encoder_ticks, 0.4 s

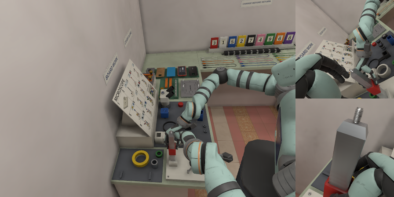R joints 87 38 -77 101 67 -50 101, 500 97 945, -17 51 -84, 94 33 1, 18, tips 13 18 104, 13 59 105, 5 38 52. L joints 125 110 -97 136 128 -45 10, 393 202 1127, 17 -20 -96, -61 75 -27, 40, tips 13 -13 104, 17 -66 106, 4 -66 105. Torso joints 221. Base. Camera 275 596 1681, 42 -66 -62, -88 -45 -12
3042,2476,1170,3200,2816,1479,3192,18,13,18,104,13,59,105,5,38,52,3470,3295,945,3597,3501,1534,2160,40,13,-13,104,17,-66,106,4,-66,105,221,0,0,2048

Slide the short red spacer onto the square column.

2976,2446,1160,3169,2733,1508,3185,3,14,27,102,14,51,103,5,38,52,3469,3295,945,3597,3501,1535,2160,40,12,-12,105,18,-65,106,4,-66,105,221,0,0,2048
